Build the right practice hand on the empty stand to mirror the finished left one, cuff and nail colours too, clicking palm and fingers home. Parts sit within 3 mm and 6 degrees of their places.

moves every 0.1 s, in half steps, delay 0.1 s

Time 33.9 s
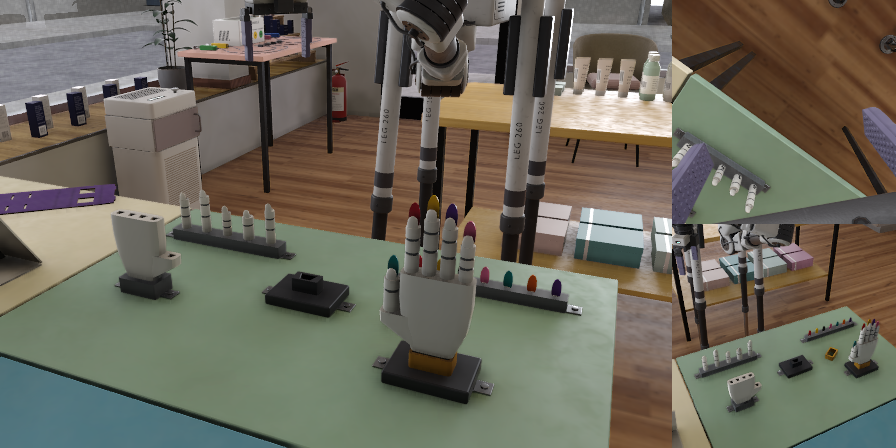C523 R471544566498600501588501548110e537517512

hold
B503497500
B512489500
B524479500
B534471500
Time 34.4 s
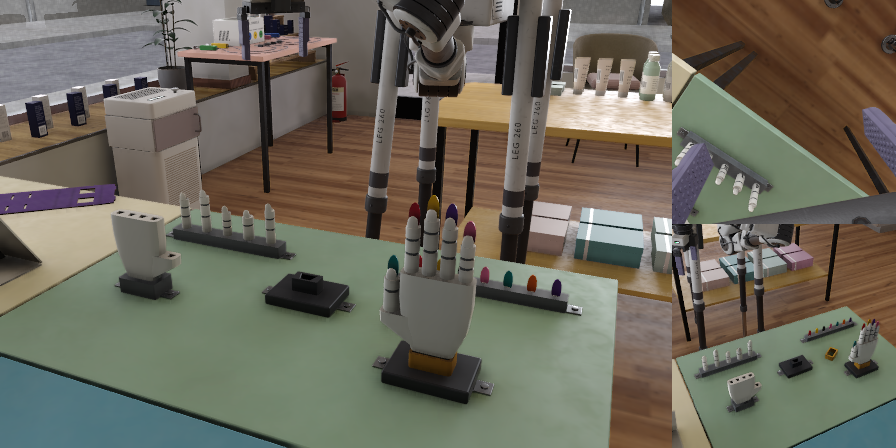C523 R468543565498600500588502548110e535517512

B539466500
B538467500
B532472501
B521482501
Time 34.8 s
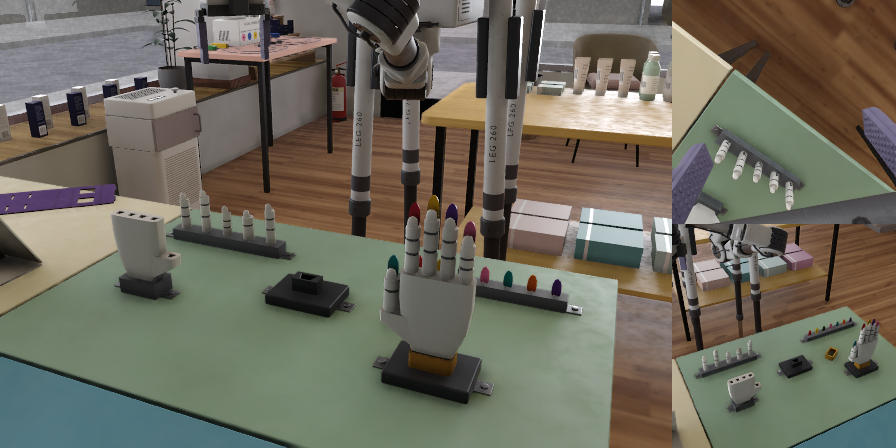C523 R449544557498600501588501548110e517517505

B509492500
hold
hold
hold
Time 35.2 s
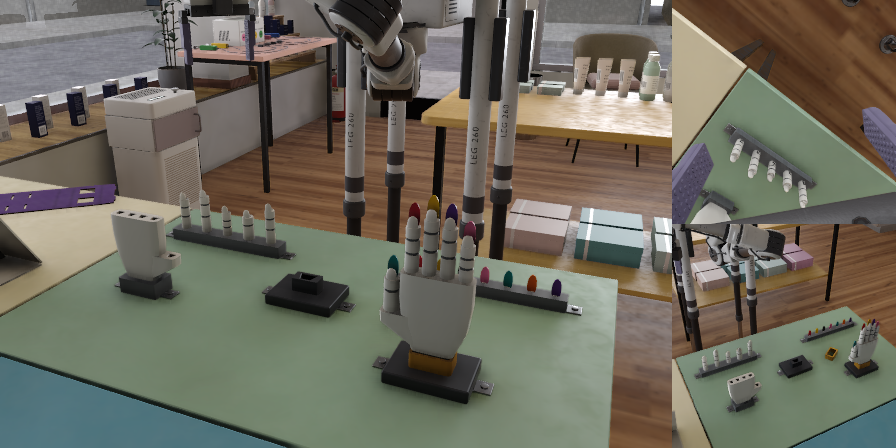C523 R444544555498600501588501548110e510517502

hold
hold
R503502497500500500468
R512510482501496502500
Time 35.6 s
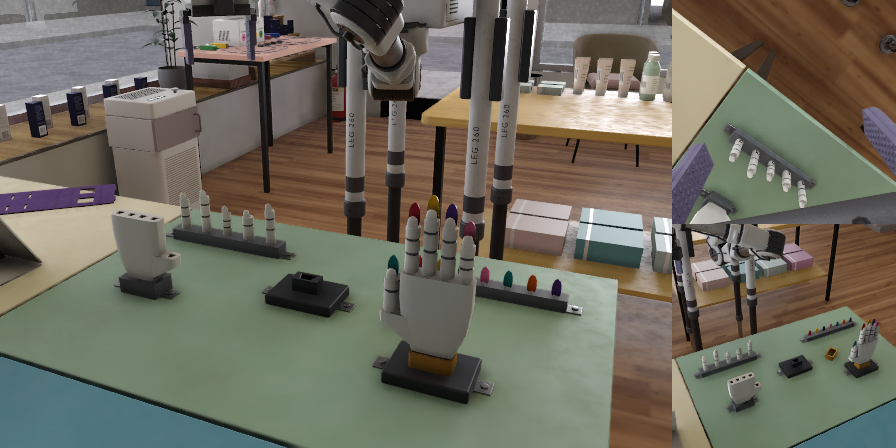C523 R444544555498600501588501548110e511517502

R523518462499490503500
R537526444498478505500
R544530434497470510500
R545532430496464512500
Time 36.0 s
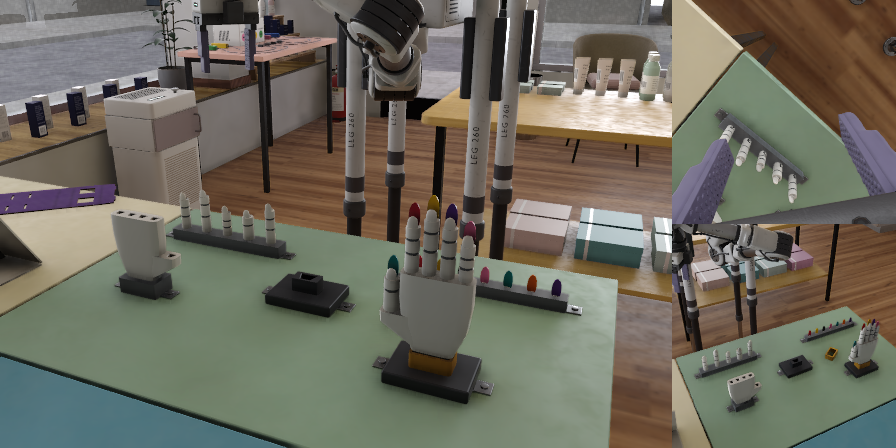C523 R450548547496600499583504556078e519520499

R544530432496462510500e602510497
R539528437496460510500e606492511
R538526439496460510500e599496514
R537524442496462512500
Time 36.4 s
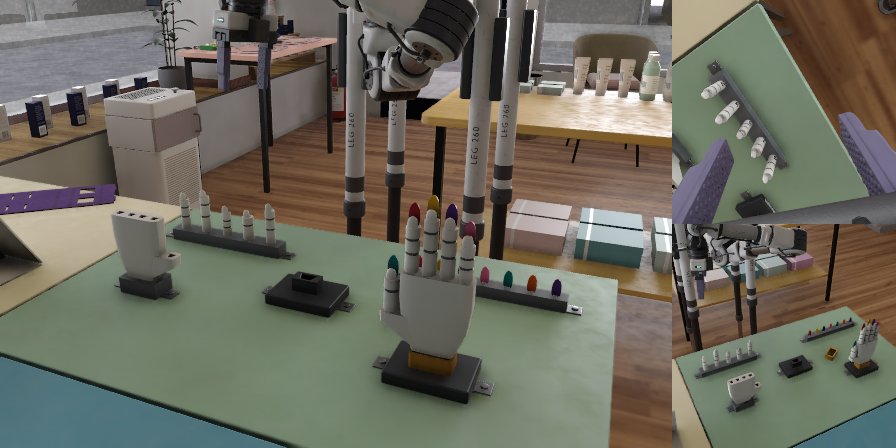C523 R458554534488599495564512576078e539523498

R536524444496462512500
R534524447496462510500
R533522448496462510500
R533522448496462510500
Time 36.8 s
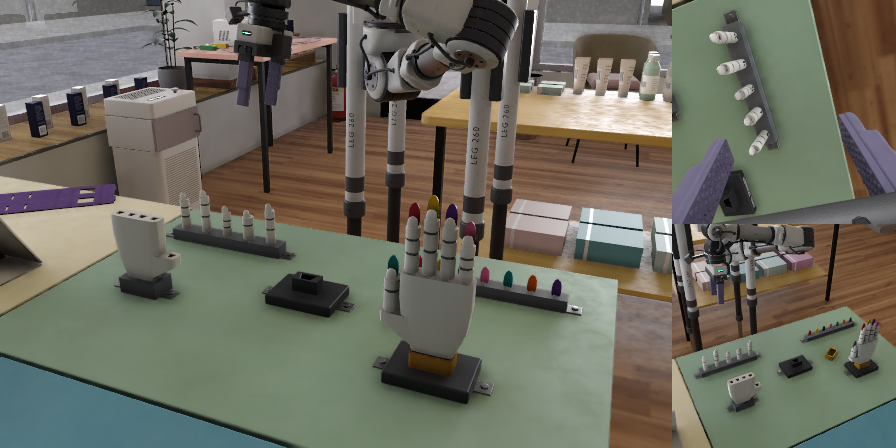C523 R465559523483598488541518590078e555526500

R533522448496462510500
R532522450496462512500
R532520450496462512500
R532520450496460510500
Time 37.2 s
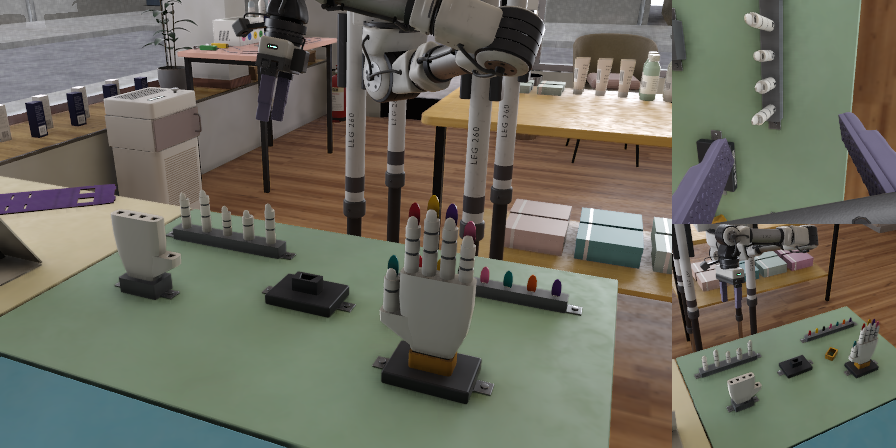C523 R471563512479596481514522596078e567530504

R532520450496460510500
R530520453496462510500
R530520453496462512500
R530520453496462510500
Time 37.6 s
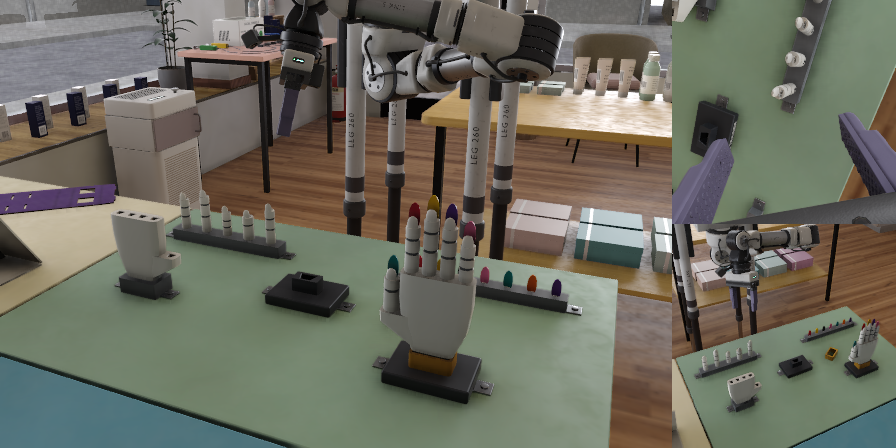C523 R477567502478594472486525596078e577533508

R532520450496462510500
R532520452496462510500
R532520452495462513500
R532520452495462513500
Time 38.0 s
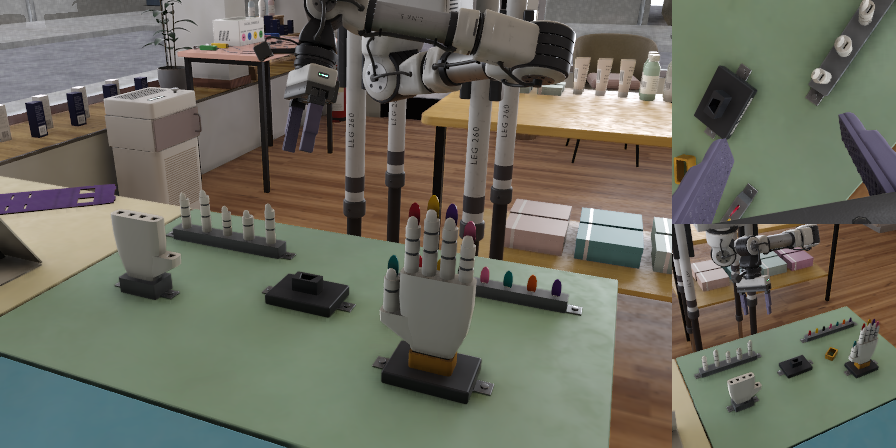C523 R484571493479591464459525588078e583536512

R532520452496460510500
R532520452496460510500e517518510
R532522452496462510500
R534522451496462512500
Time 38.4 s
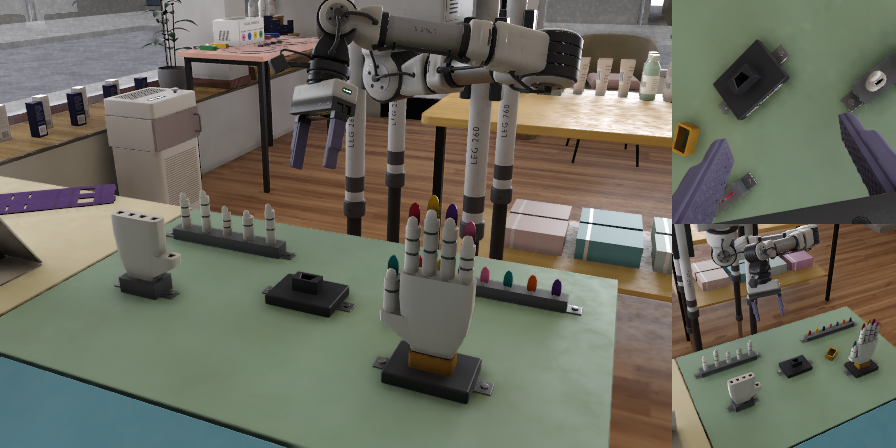C523 R490575483482588456435523572078e588538516

R536522451496462510500
R535522449496462510500
R535522449496462510500
R535522449496460512500
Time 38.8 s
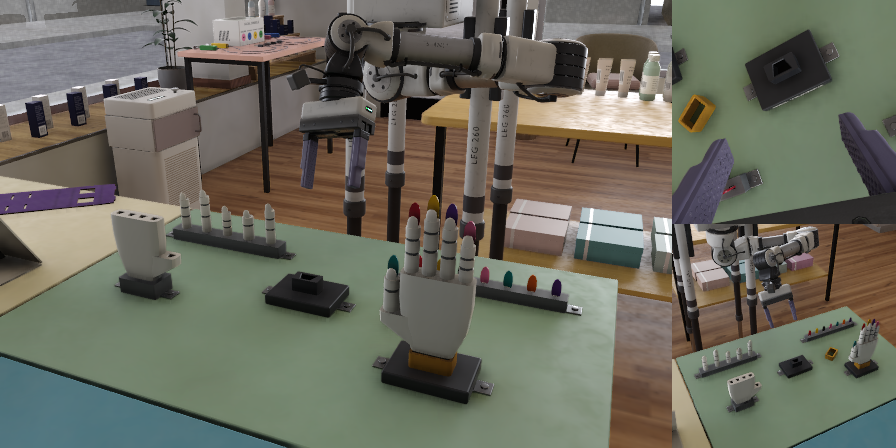C523 R497580473488586450417518552078e591542518

R537524448496460510500
R539526447496462510500
R540526445496462510500
R542528444496462510500
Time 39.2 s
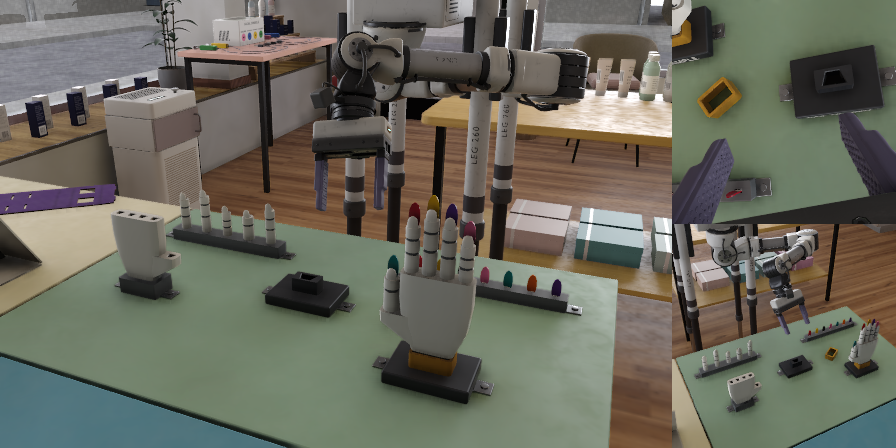C523 R505585462495584446405512527078e593546519

R543530441496462510500
R546532438494462511500
R548534433494462511500
R551540429496466510500
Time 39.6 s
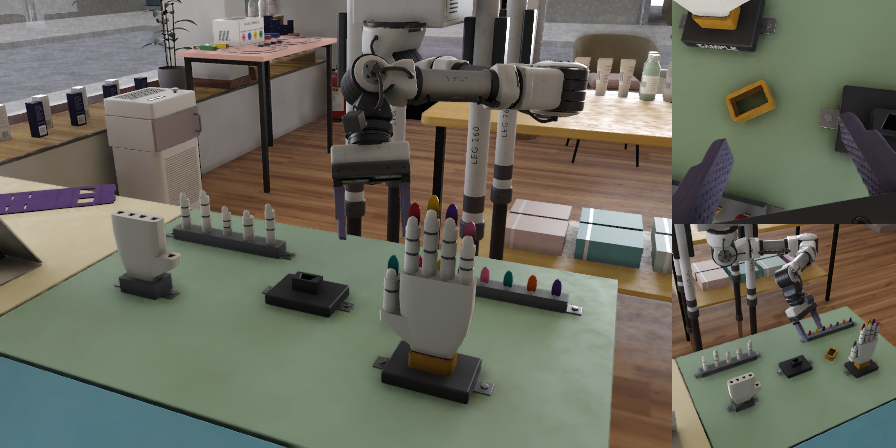C523 R513591450504582443400505501078e594551519

R550542432497474508500
R539538447498484505500
R526530463
R512518482
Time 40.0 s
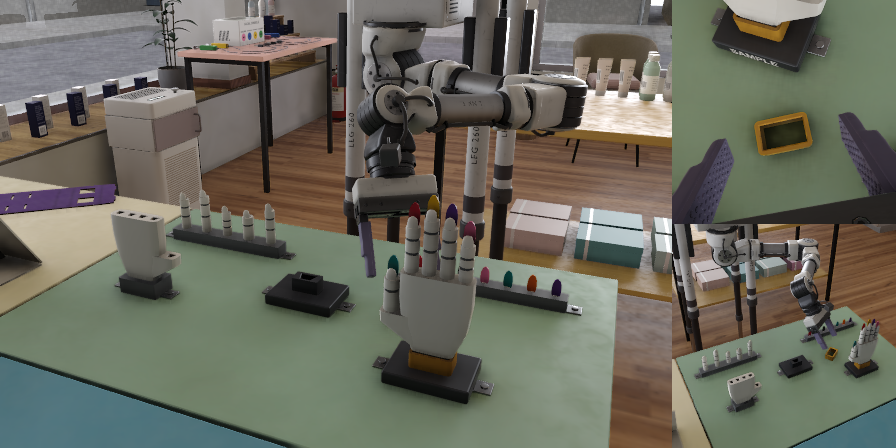C523 R522598438508582443401499484078e593557519

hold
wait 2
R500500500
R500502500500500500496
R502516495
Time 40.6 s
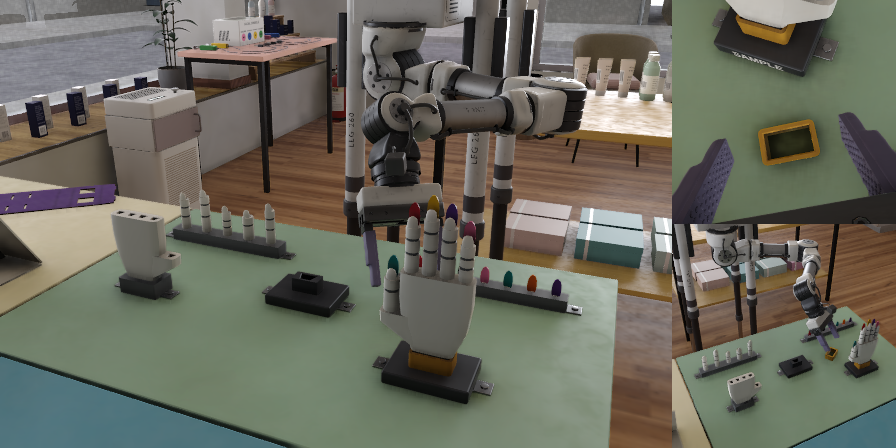C523 R523600436508582443401499485078e594558519

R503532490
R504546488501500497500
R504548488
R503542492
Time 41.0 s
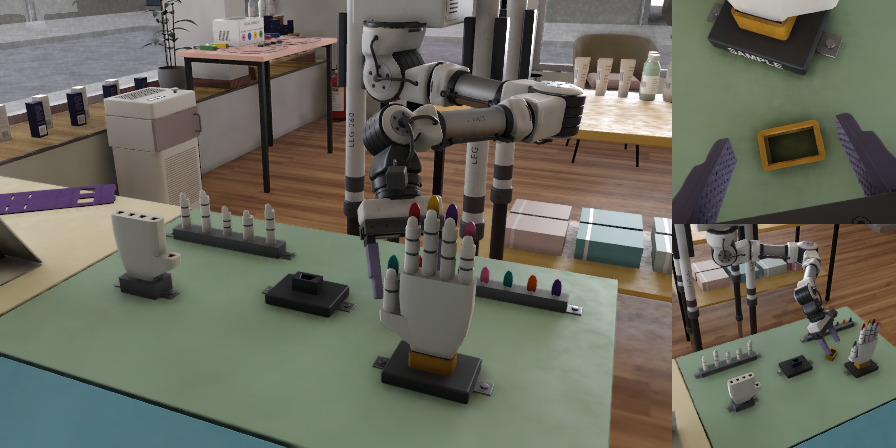C523 R524605435509582443401500484074e593561518

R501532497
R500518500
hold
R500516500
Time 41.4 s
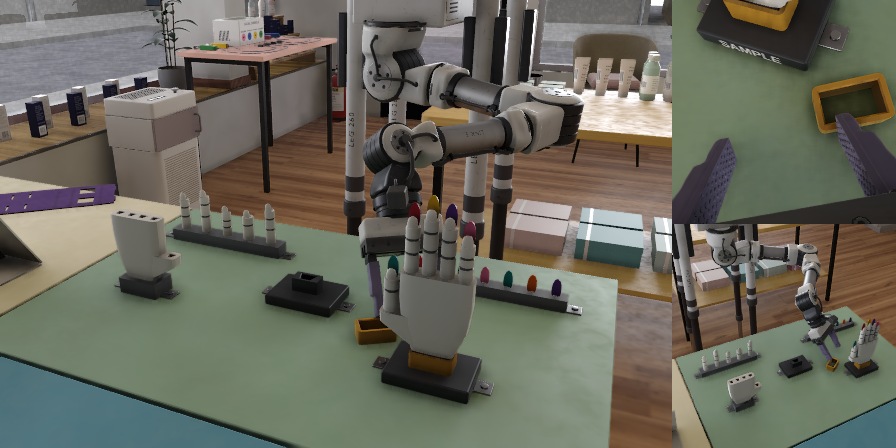C523 R524610434508581442401499484074e593564519

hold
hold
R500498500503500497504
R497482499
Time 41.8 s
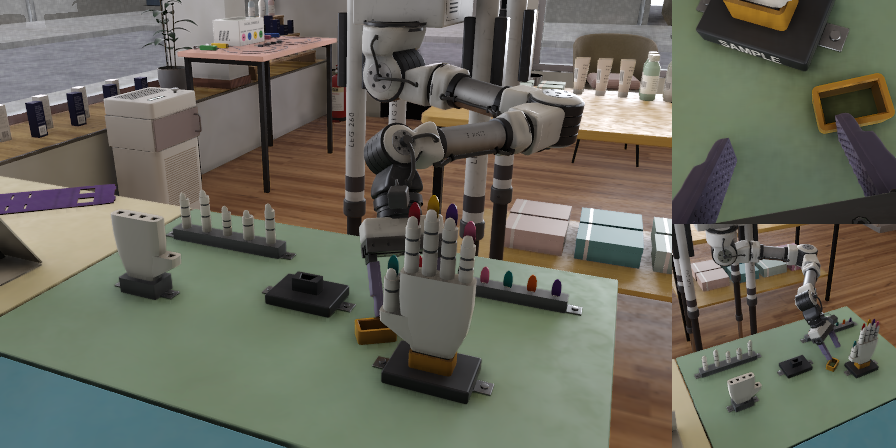C523 R524610433508581442401499484074e593564519

R490470491503500497500
R479468485
R460486471504500498500
R445504460504502498500
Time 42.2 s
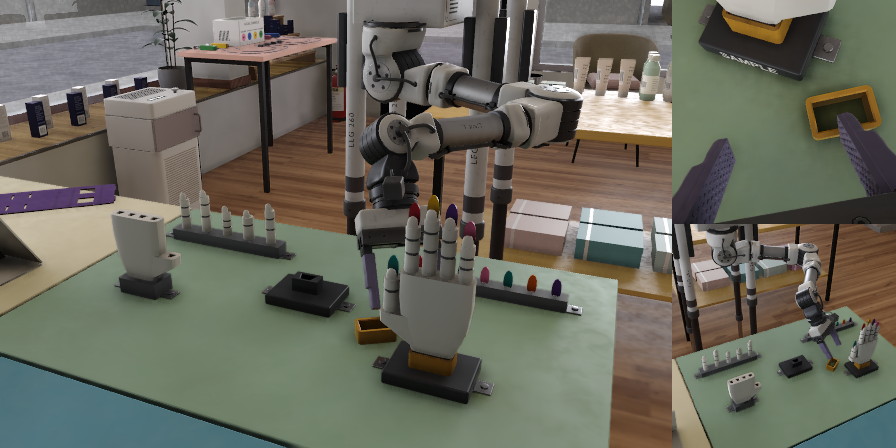C523 R522606432509582443401500485078e591561516

R449522465
R467532477
R485538489
R494538496
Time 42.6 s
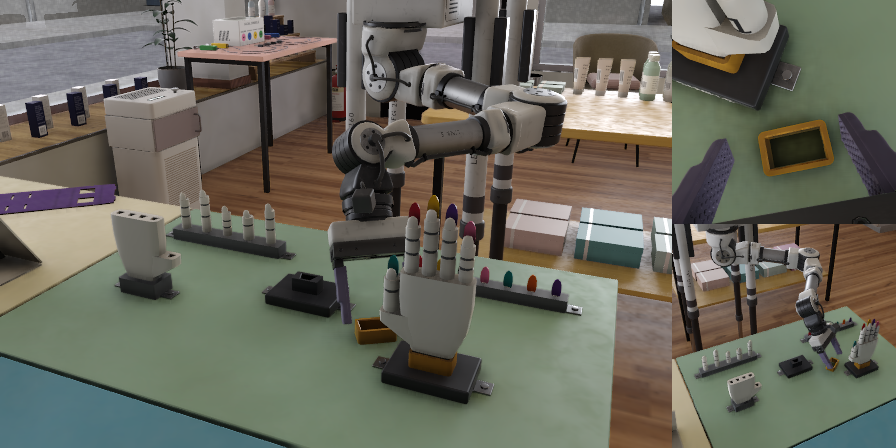C523 R513609426509583445401501485078e582562509

R498526501
hold
hold
R503500501
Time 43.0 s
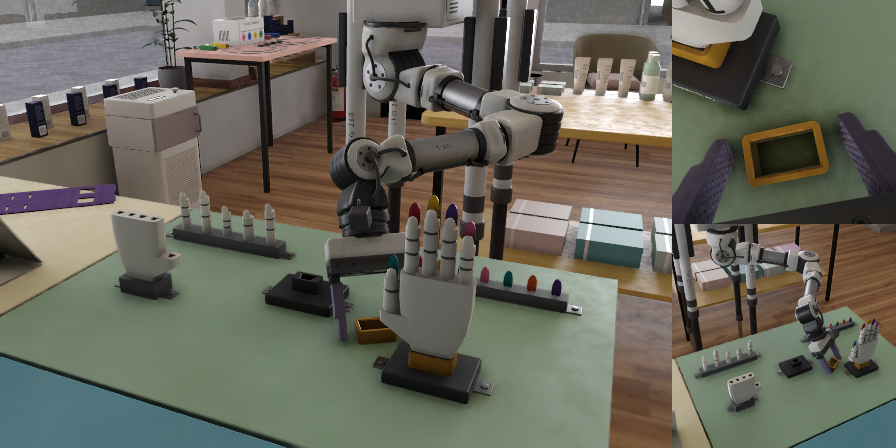C523 R512614425509582444401500485078e581565509

R503494501499498498500
hold
hold
hold
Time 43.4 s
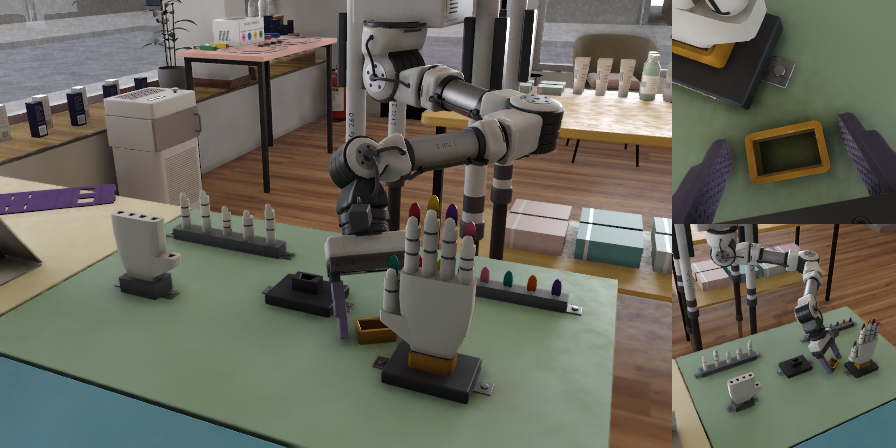C523 R512613425510582444401501484078e581564509

hold
R500500500500500500460
R498500501500500500460
R498500501500500500460
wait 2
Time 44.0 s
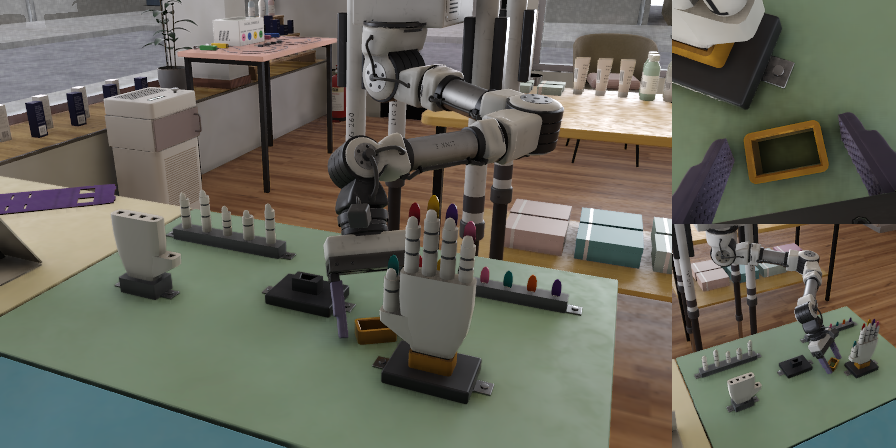C523 R512613425510582444401501484074e581564509

R500500500500500500460
R500500500500500500460
R500500500500500500490
R500500500500500500490
R500500500500500500490
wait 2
R500490500
R500474500501502502500
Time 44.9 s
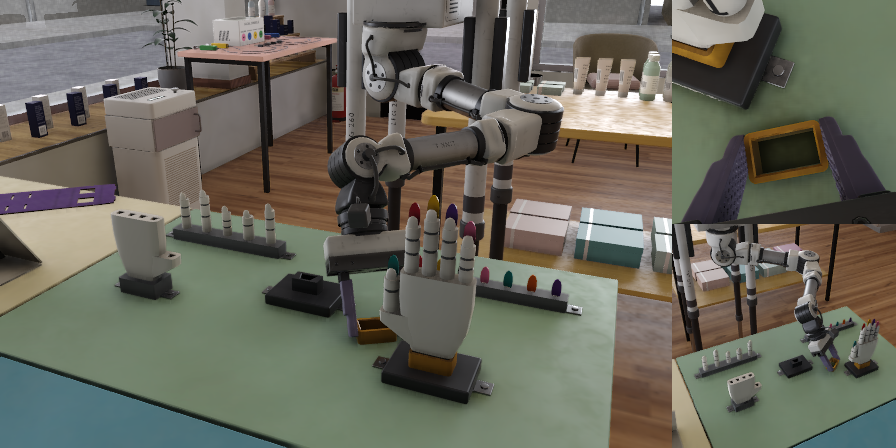C523 R512613425510582444401501484051e581564509

R490456508501510502500
R479446522500520500500
R462448535500528500500
R455456544500532500500
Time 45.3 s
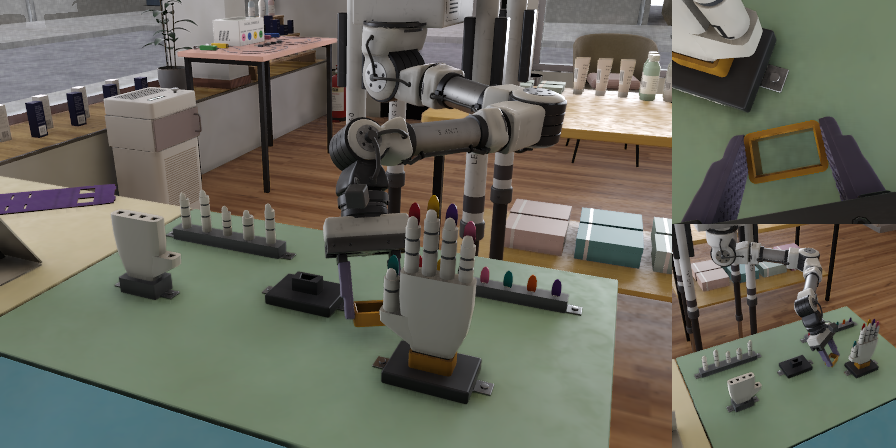C523 R510606427506582443400501491051e582561509

R452468548500536500500
R451474550500536500500
R448482552500536500500
R445488555501536502500
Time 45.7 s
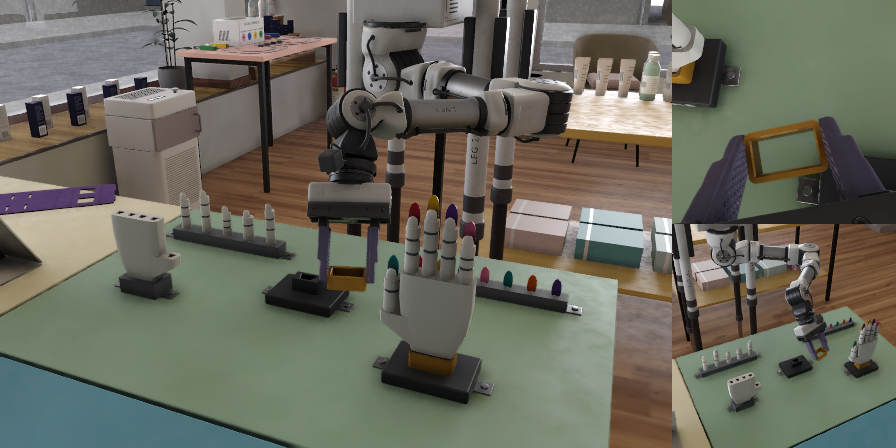C523 R501598436493582443401501515051e585557511

R447494556501534502500
R450504553503528501500
R461514542500520500500
R476524525
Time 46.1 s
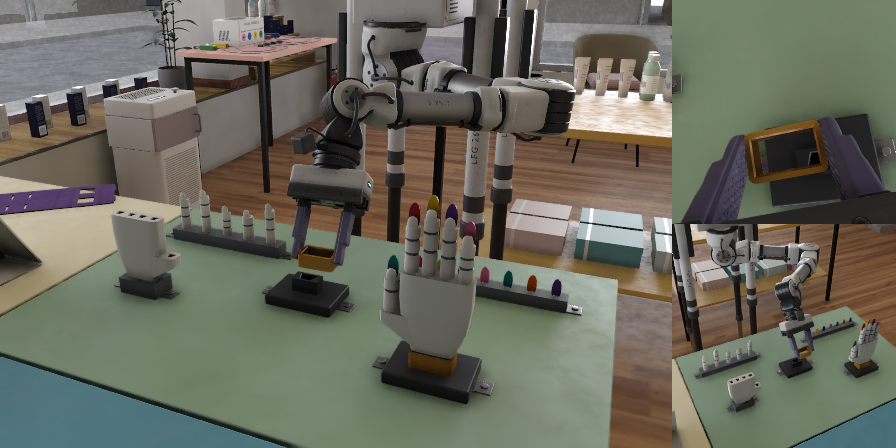C523 R491597447479582446407501537051e586558512

R489522511500502500500
hold
R500504500
hold
